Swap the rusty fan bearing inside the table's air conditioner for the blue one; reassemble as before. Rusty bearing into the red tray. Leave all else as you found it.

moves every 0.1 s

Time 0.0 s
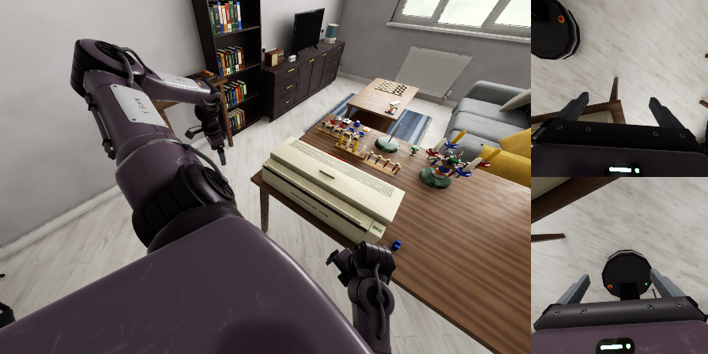C549 R564663280500600500551500414110e539625194 L451637400500600500449500586110e432530336 E559549

R500499499 L500499498
E491499
E468498
R499500498 E436496
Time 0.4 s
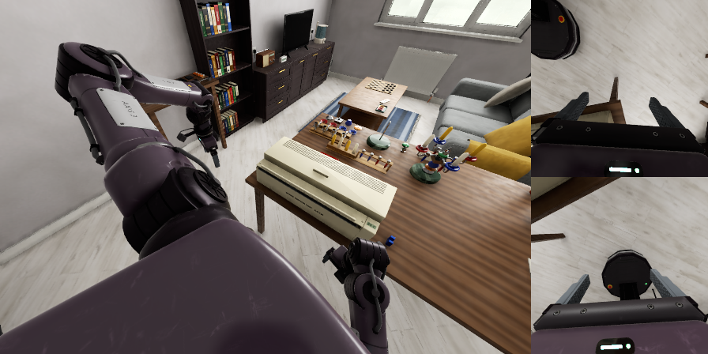C549 R560663284500600500557500418110e541625197 L438637396500600500443500582110e424530331 E554549

E403494
E377492
E363491
E363491
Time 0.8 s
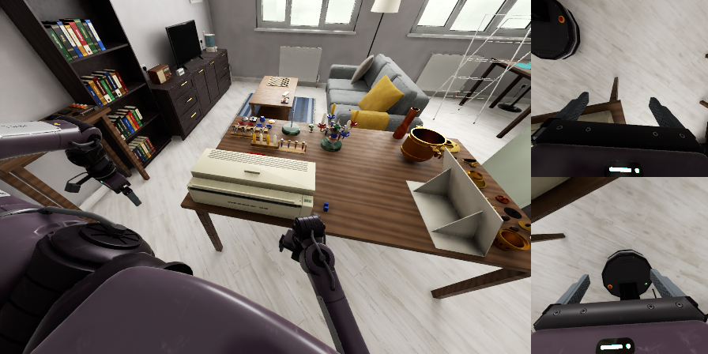C547 R524664306500600500590500457110e552626221 L363638342500600500410500543110e384531279 E524547

E377492
E404493
E439496
hold
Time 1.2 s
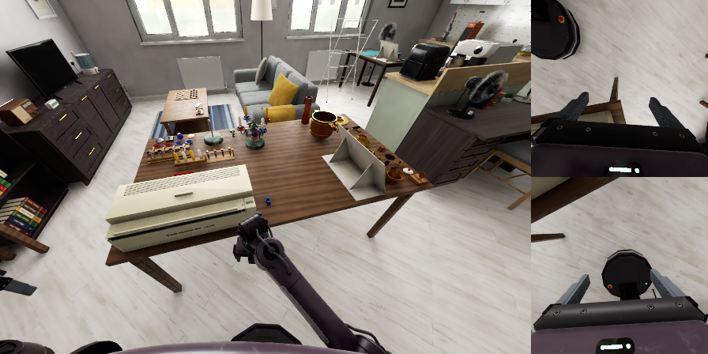C545 R493665309500600500600500496110e551626242 L330638279500600500400500504110e374532229 E501545

hold
hold
hold
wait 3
L503500499
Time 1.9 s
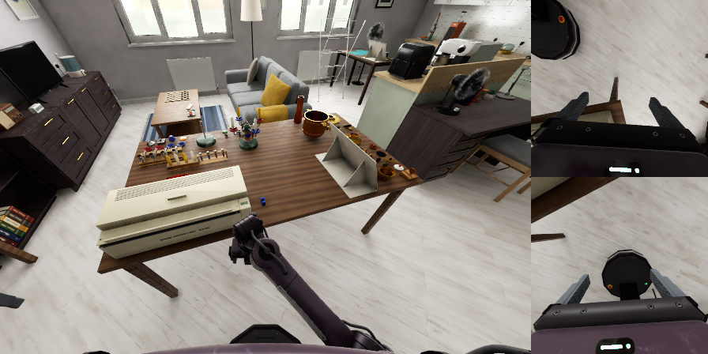C545 R491665309500600500600500498110e551626243 L329639275500600500400500502110e374532226 E500545

L508503502501501498500
L517507507501503496500
L528512513501505494500e496514503
L539516519502507492500e495519504
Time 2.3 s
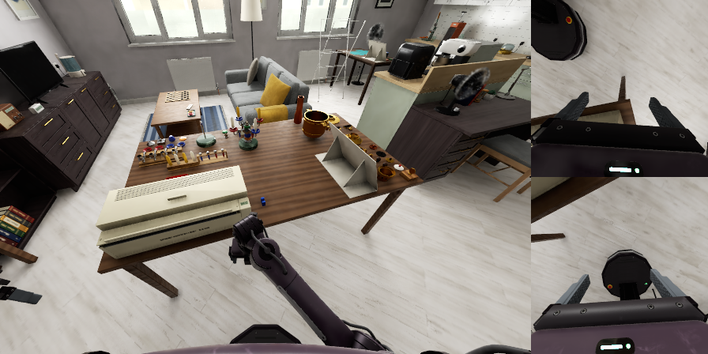C545 R491665309500600500600500498110e551626243 L338643280507600501401507507110e373534226 E500545

L548517525503509490500e495521505
L557516529503511488500e495523511
L566513534503514487500e495525515
L573509536504517487500e495528516
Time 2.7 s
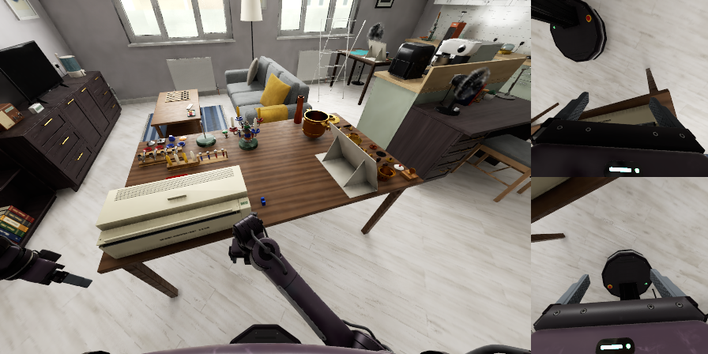C545 R491665309500600500600500498110e551626243 L360649291523597502405522523110e371543230 E500545

L579503538505519487500e497528520
L583496538505521488500
L585492534505523490500
L585488530505524492500e503520534
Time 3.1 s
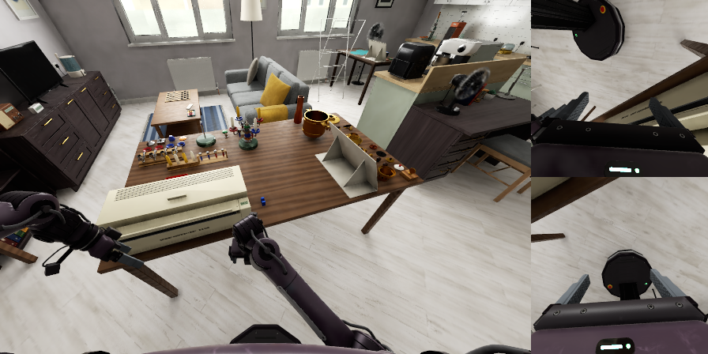C545 R491665309500600500600500498110e551627243 L401648308542591497426536557110e371554240 E500545

L581488523505524496500e505514538
L576488517505524500500e508509541
L570488511505524503500e511505544
L561487507505523505500e514498545
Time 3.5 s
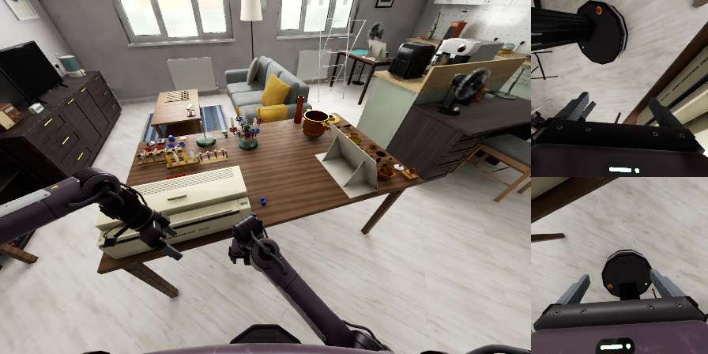C545 R490665308500600500600500498110e551627242 L433644315538592488452530582110e374559257 E500545

L552487503506522507500e515490543
L543487500507521508500e516486539
Re499499501 L533486498508520509500e517483533
L525487497508518510500e517480529
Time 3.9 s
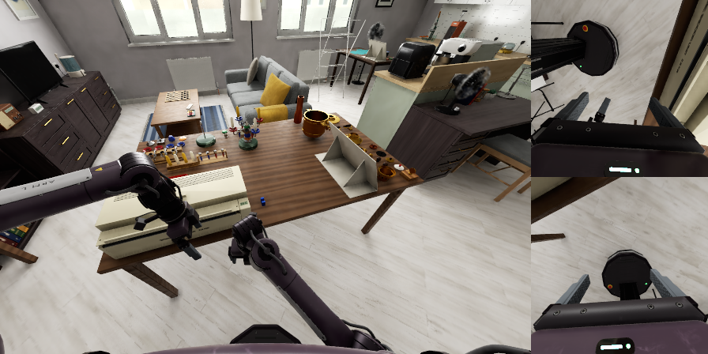C545 R490665308500600500600500498110e550627242 L449638315522597489477516596110e381553273 E500545

R501500499e498500501 L517489497507516511500e518480526
L512490498507514510500e518480522
L507491499506512509500e516482517
L504491499505509507500e513483512
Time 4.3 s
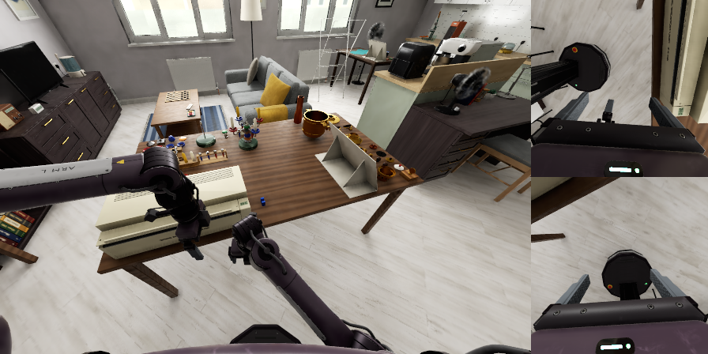C545 R490665308500600500600500498110e550626242 L453634315507600495494505600110e388544282 E500545

L502494498504507506500e510488509
L501496498503505505500e508491507
L501497498e505495504
Le503497502
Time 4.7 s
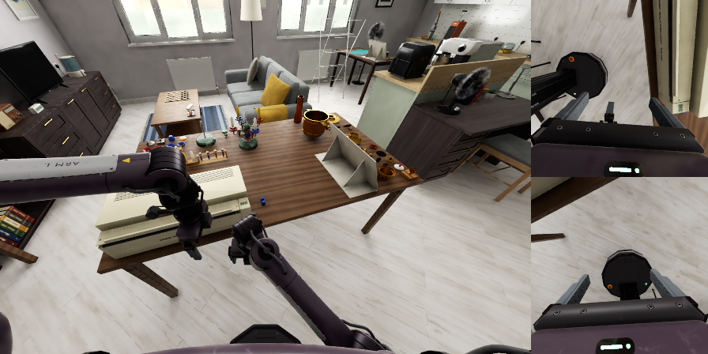C545 R490665308500600500600500498110e550626243 L454632314500600500502500600110e391540285 E500545

hold
hold
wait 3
L502499498
hold
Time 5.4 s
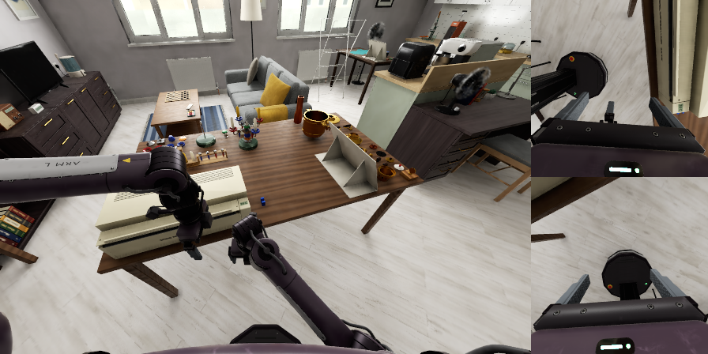C545 R490665308500600500600500498110e550626243 L454632314500600500501500600110e392539285 E500545

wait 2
R501499500
R499497502502499500500
R496493506506497500500
R493489510509495500500
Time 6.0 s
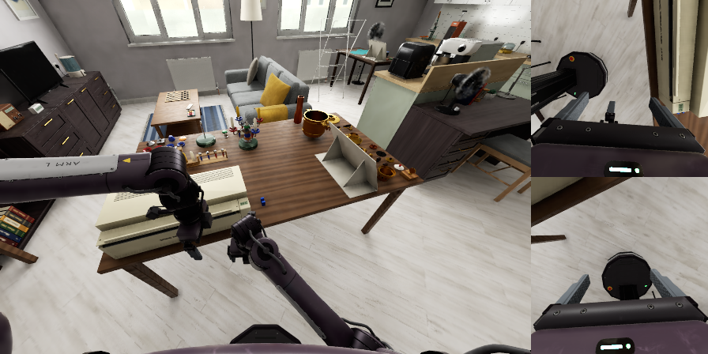C545 R489664310500600504600500500110e551626244 L454632314500600500501500600110e392539285 E500545

R490485514512493500500
R486481516515492500500
R484478516518490500500
R481476514519487500500
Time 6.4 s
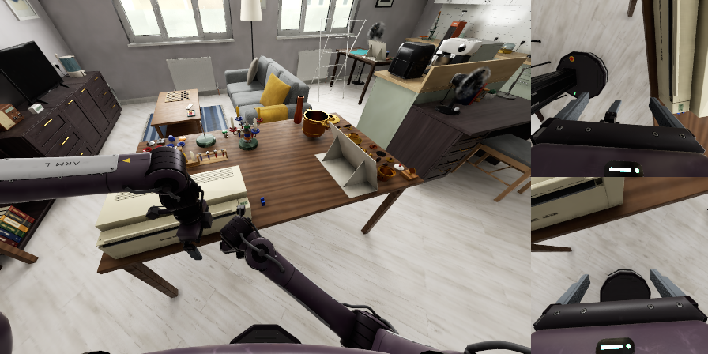C545 R484657316500598522599498510110e556624253 L454632314500600500501500600110e392539285 E500545

R479476510520485500500
R478477505520483501500
R479481499519480500500
R482488492518478499500
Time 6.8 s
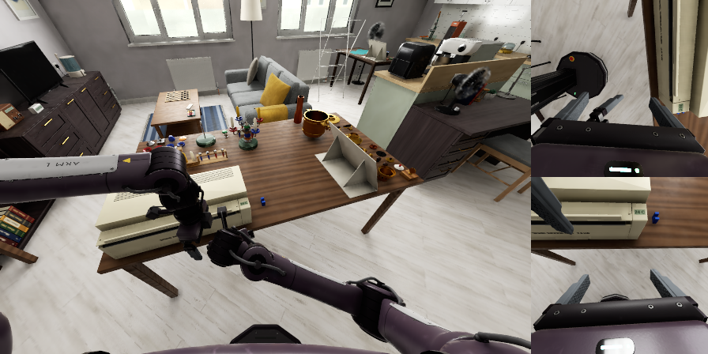C545 R473646320490585552593489536110e564619266 L454632314500600500501500600110e392539285 E500545

R488496486516478499500e522477532
R494503482512477498500e523473532
R493502484509475499500e519470531
R485492488507474502500e513468530
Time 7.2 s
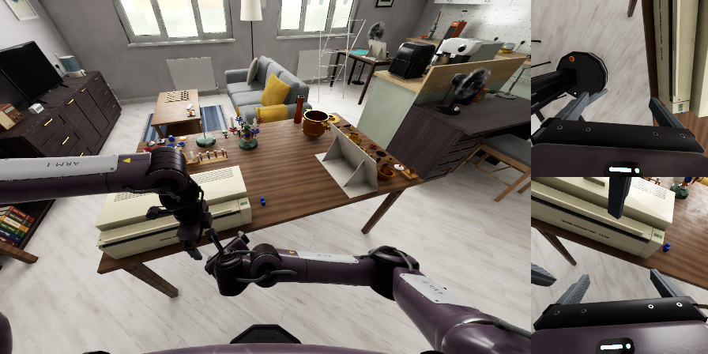C545 R468646314471574561574477563110e574606281 L454632314500600500501500600110e391539285 E500545

R480485489504472503500e508466529
R483485486501472501500e506464528
R494491483499473498500e506459526
R505496481497475494500e507457524
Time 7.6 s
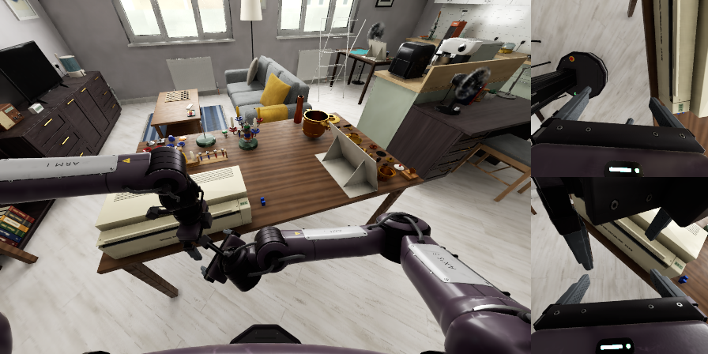C545 R462641308447571546543475587110e577589294 L454632314500600499501501600110e391539285 E500545

R517500482495478491500e506456519
R527503483493481488500e506456516
R536505486492484485500e505457512
R542504489492488483500e505457510
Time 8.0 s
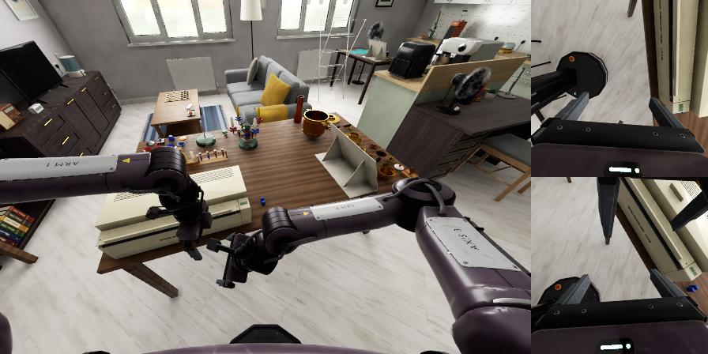C545 R473642301451584523511479597110e580570301 L454632314500600500501500600110e391539284 E500545

R546502493492492482500e504460507
R549499495492495482500e503463503
R549496497493497483500e503464501 Le500500501
R547494498494499483500e502467500 Le501499501
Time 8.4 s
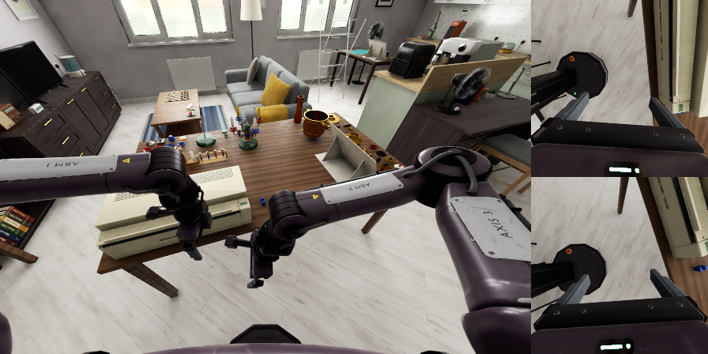C545 R493643299473596509498490600110e582554302 L454632314500600500501500600110e391539284 E500545

R543492498495501485500e502472498
R538491499495502487500e503477497
R532491499496502488500e501480498
R525492499497502491500e499483498
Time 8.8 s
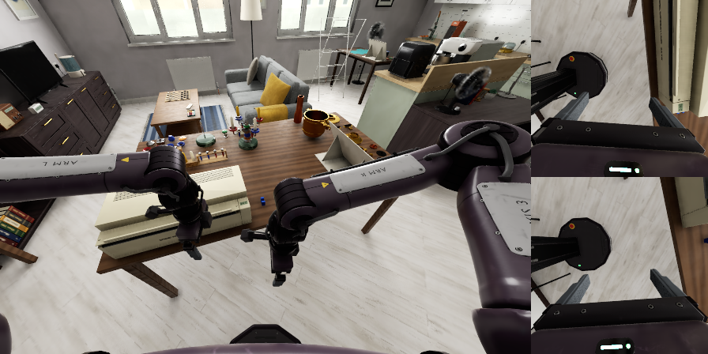C545 R509639298491600502499498600110e583542301 L454632314500600500501500600110e391539284 E500545

R519494499498502493500
R512496499499502496500
R505498499500501498500
hold
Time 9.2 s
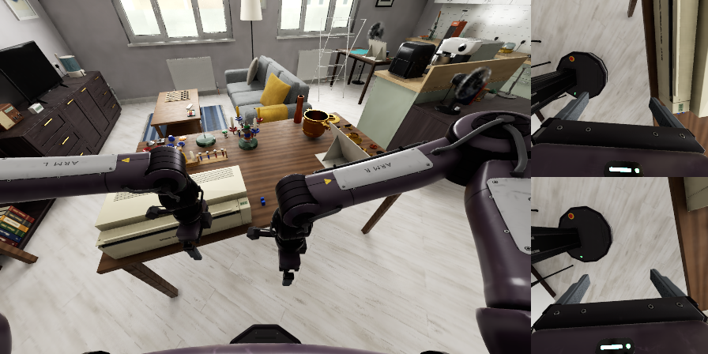C545 R516637298500600500502500600110e583539301 L454632314500600500501500600110e391539284 E500545

hold
hold
hold
hold
R502499498
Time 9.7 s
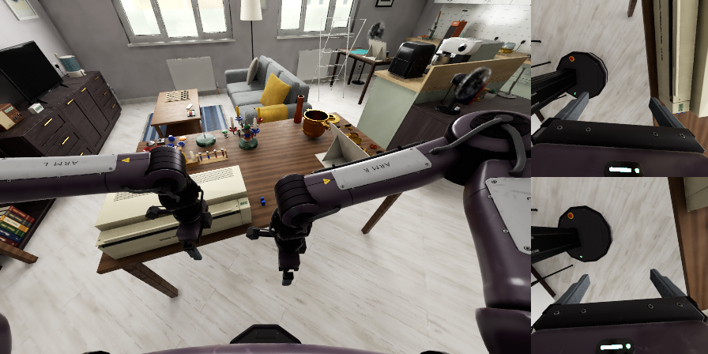C545 R516637298500600500502500600110e583539301 L454632314500600500501500600110e391539284 E500545

hold
hold
hold
B502501501
B506505503
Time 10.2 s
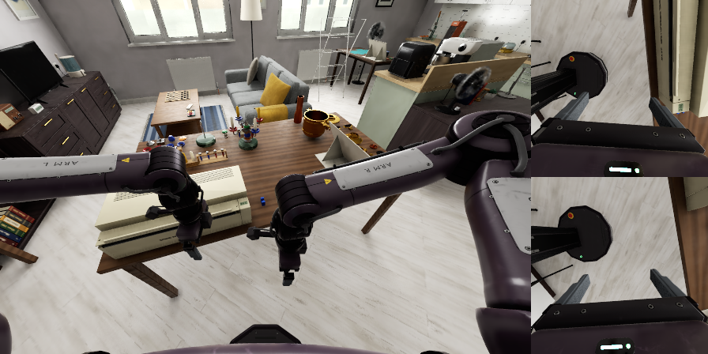C545 R516637298500600500502500600110e583539301 L454632314500600500501500600110e391539285 E500545

B512511505
B518516508
R497500501 B523521511
B528526514
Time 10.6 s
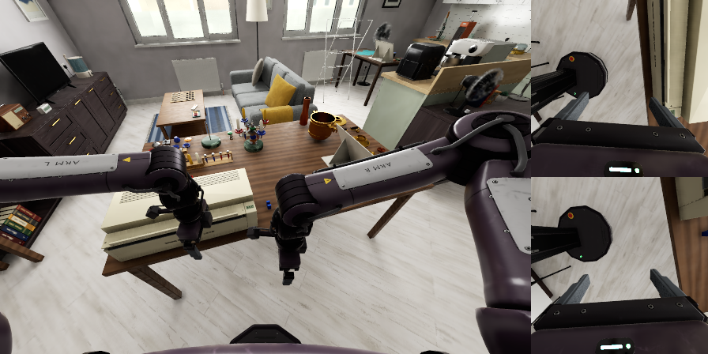C545 R516637299500600500502500600110e581539304 L453632315500600500501500600110e389539287 E500545

B533530516
L499499498 B537533518
B540536519
B543540521
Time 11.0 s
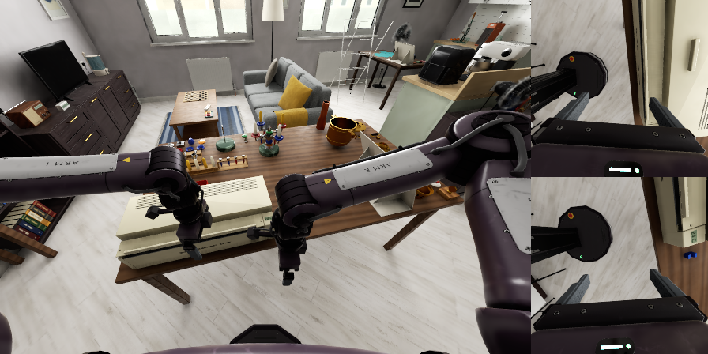C545 R516637298500600500502500600110e583539301 L454632314500600500501500600110e391539285 E500545

B545542522
B547543523
B548544524
B549545524
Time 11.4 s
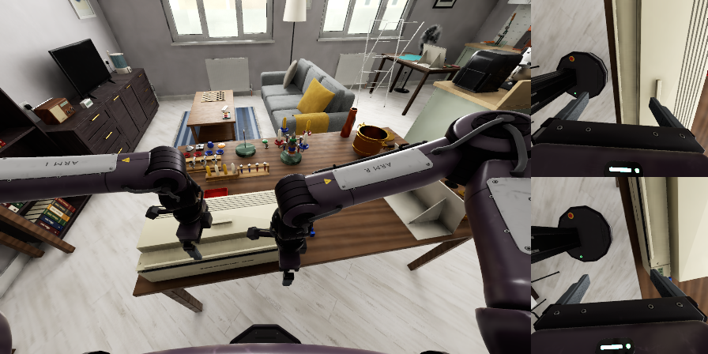C545 R516637298500600500502500600110e583539301 L454632314500600500501500600110e391539284 E500545

B548544523
B547543523
B545542522
B543540521
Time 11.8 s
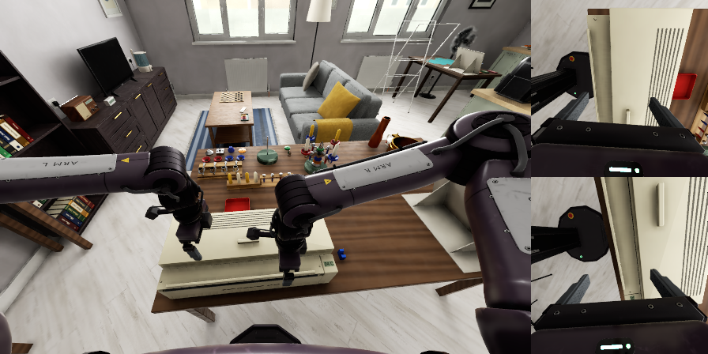C546 R516637298500600500502500600110e583539300 L454632314500600499501501600110e391539284 E500545

B540537519
B536533518
B532529516
B528524513
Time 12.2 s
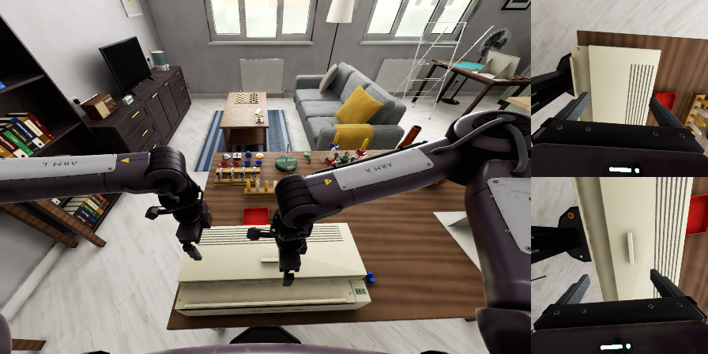C546 R516637297500600500502500600110e584539300 L454632313500600499501501600110e392539284 E500545

B523520510
B517515508
B511511506
B506505503
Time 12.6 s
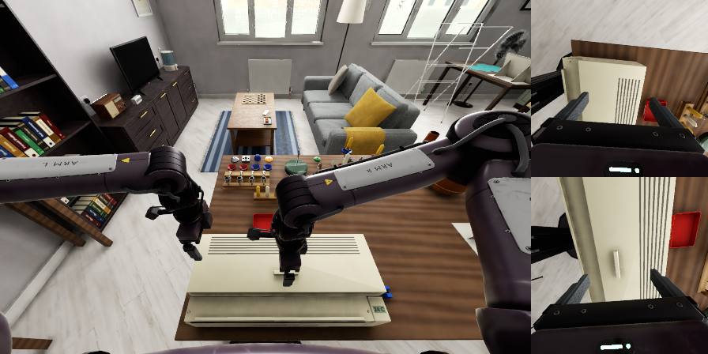C546 R517637297500600500502500600110e584539300 L454632313500600499501501600110e391538284 E500545

hold
hold
hold
hold
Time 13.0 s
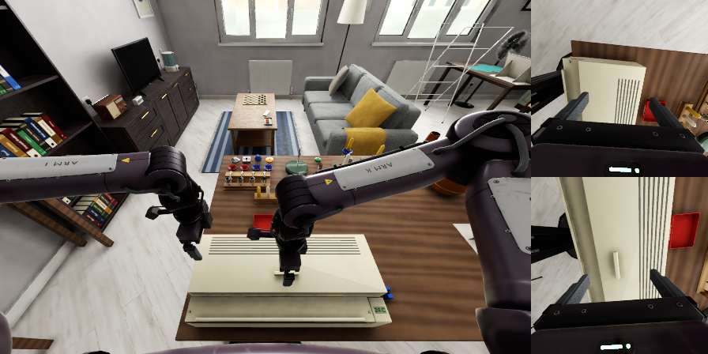C545 R516637298500600500502500600110e583539301 L454632314500600500501500600110e391539285 E500545

hold
hold
hold
hold
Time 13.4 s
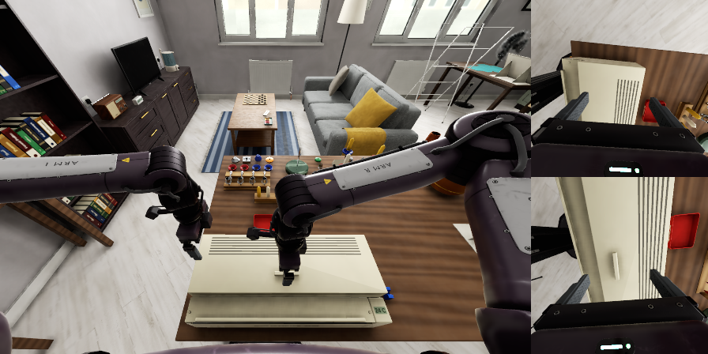C546 R516637298500600500502500600110e584539300 L454632314500600499501501600110e392539284 E500545

hold
hold
hold
hold
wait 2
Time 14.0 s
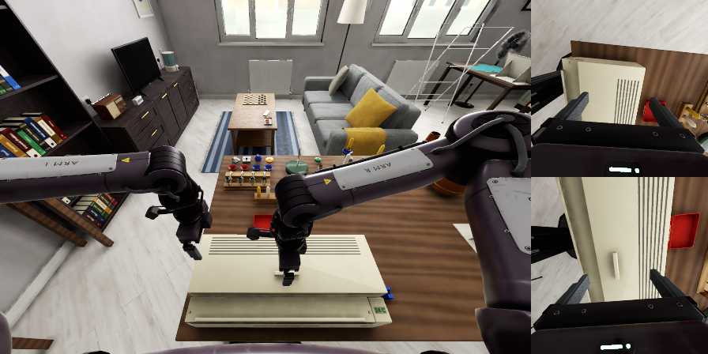C545 R516637298500600500502500600110e583539301 L454632314500600500501500600110e391539284 E500545

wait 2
R501501498500500500460
R504506496500500500460
R506512494500500500460
R507515493
